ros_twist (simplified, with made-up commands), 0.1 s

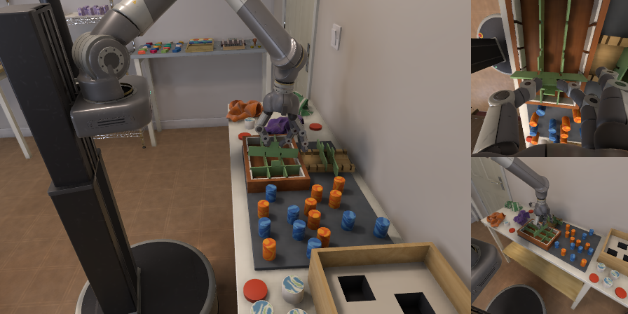R 541 -87 949, -11 3 -99, 97 -23 -11, 25, tips 0 -26 175, 30 95 177, 0 23 177, -30 94 176. Camera 198 -930 1453, 20 82 -53, 97 -26 -4

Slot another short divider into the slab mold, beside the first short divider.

twist: {linear: {x: 0.012, y: 0.001, z: -0.048}, angular: {x: 0.00, y: 0.00, z: 0.00}}
gripper: {position: 0.011}
thumb: {thumb_x: 0.000, thumb_y: 0.000, thumb_z: 0.000}
index: {index_x: 0.000, index_y: 0.000, index_z: 0.000}
middle: {middle_x: 0.000, middle_y: 0.000, middle_z: 0.000}
ring: {ring_x: 0.000, ring_y: 0.000, ring_z: 0.000}
